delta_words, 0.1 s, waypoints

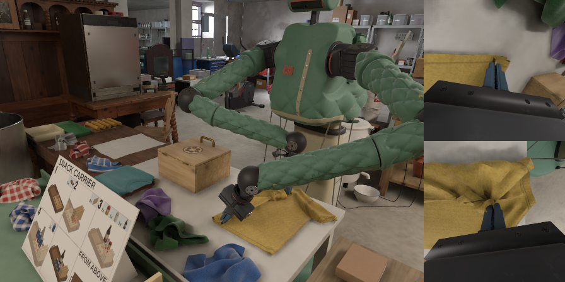R 324 579 1009, 0 100 0, 66 0 75, 3. L 58 588 823, -34 89 31, -66 -46 59, 3. Camera 616, 1 35 94, 100 -2 0

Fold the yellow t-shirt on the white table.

R right 2 down 3 near 3 cw 1 close 1 L right 1 down 1 near 1 tipaway 0 open 1
